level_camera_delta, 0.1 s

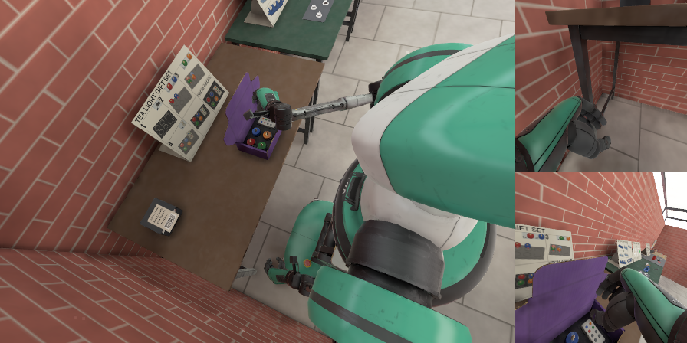R -110 736 567, -41 87 27, -8 -33 94, 26, tips 15 26 125, 21 67 125, 4 67 125, -12 68 122, -28 70 110. L -90 1153 25, -15 82 55, 96 -1 27, 20, tips 15 -29 124, 21 -64 125, 4 -64 126, -12 -65 122, -28 -67 109. Base. Camera 1784, -13 92 37, 99 14 0

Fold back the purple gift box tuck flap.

R501501502500500500499i500500500m500500500r500500500l500500500 L500500501500500500501t500500500i500500500m500501499r500500500l500500500 B496461499
